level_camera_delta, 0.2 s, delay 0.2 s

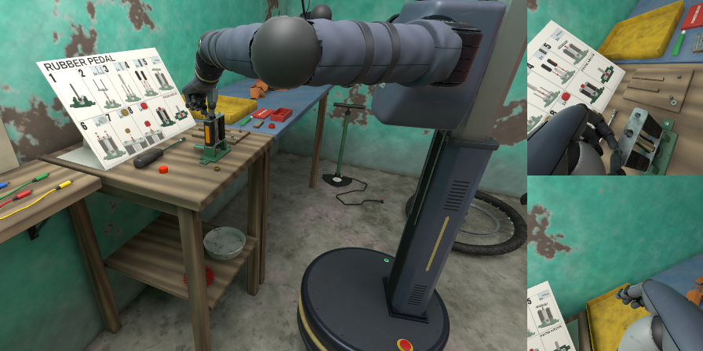R -6 101 1181, -74 57 -36, -48 -7 88, 96, tips 15 -12 123, 21 106 124, 4 106 125, -13 107 122, -28 104 102. L -149 270 815, 0 100 0, 54 0 -84, 0, tips 17 -35 106, 19 -55 108, 7 -44 64, -10 -41 58, -21 -40 52. Base. Camera 1190, 1 48 88, 100 -3 0

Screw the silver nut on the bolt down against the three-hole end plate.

R500500500 L500501502500550500500t501496498i500504498m500499498r499497498l500499499 B500500500
